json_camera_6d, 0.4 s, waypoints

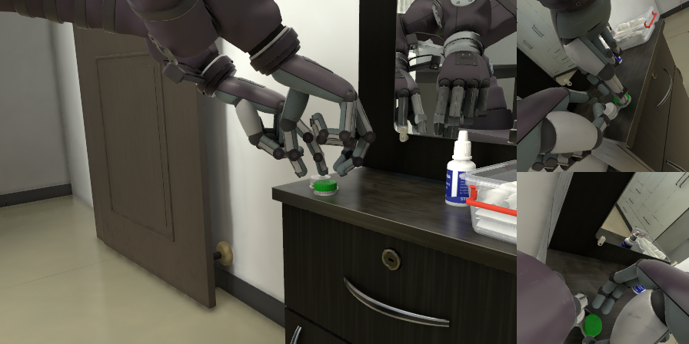R 84 -9 631, 6 96 28, 99 -8 7, 37, tips 15 16 139, 24 68 141, 6 68 141, -9 32 70, -22 32 63. L 19 1 695, 19 96 19, -97 15 18, 0, tips 35 -89 105, 30 -117 140, 5 -32 67, -9 -30 61, -22 -30 56. Camera 789, -4 -98 -21
{"right": {"position": [0.084, -0.009, 0.631], "rotation": [-0.092, -0.275, 0.957, 0.994, -0.083, 0.071], "gripper": 0.037, "thumb": [0.015, 0.016, 0.139], "index": [0.024, 0.068, 0.141], "middle": [0.006, 0.068, 0.141], "ring": [-0.009, 0.032, 0.070], "little": [-0.022, 0.032, 0.063]}, "left": {"position": [0.019, 0.001, 0.695], "rotation": [-0.146, 0.216, -0.965, -0.972, 0.152, 0.181], "gripper": 0.000, "thumb": [0.035, -0.089, 0.105], "index": [0.030, -0.117, 0.140], "middle": [0.005, -0.032, 0.067], "ring": [-0.009, -0.030, 0.061], "little": [-0.022, -0.030, 0.056]}}

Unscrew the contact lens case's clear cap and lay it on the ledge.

{"right": {"position": [0.088, -0.004, 0.629], "rotation": [-0.091, -0.269, 0.959, 0.994, -0.075, 0.073], "gripper": 0.037, "thumb": [0.015, 0.016, 0.139], "index": [0.024, 0.068, 0.141], "middle": [0.006, 0.069, 0.141], "ring": [-0.009, 0.033, 0.069], "little": [-0.022, 0.032, 0.063]}, "left": {"position": [0.019, -0.003, 0.695], "rotation": [-0.146, 0.216, -0.965, -0.972, 0.152, 0.181], "gripper": 0.000, "thumb": [0.035, -0.089, 0.106], "index": [0.030, -0.117, 0.140], "middle": [0.005, -0.032, 0.067], "ring": [-0.008, -0.030, 0.062], "little": [-0.022, -0.030, 0.056]}}
